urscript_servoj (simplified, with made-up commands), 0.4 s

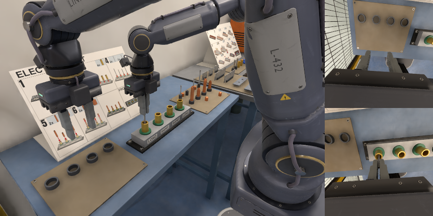R joints -46 65 -2 56 -13 73 50, 469 187 121, 0 0 -100, 0 -100 0, 4. L joints 19 18 0 86 -20 71 -13, 449 412 184, 0 0 -100, 0 -100 0, 42. Torso joints 528. Base. Camera 73 574 448, 55 -67 -50, -77 -64 0
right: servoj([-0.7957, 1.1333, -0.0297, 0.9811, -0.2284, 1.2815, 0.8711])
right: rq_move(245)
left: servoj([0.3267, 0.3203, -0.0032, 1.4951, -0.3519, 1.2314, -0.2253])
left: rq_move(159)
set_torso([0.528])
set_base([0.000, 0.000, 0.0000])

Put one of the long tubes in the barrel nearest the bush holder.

right: servoj([-0.7952, 1.1359, -0.0298, 0.9792, -0.2283, 1.2817, 0.8711])
right: rq_move(194)
set_base([0.000, 0.000, 0.0001])
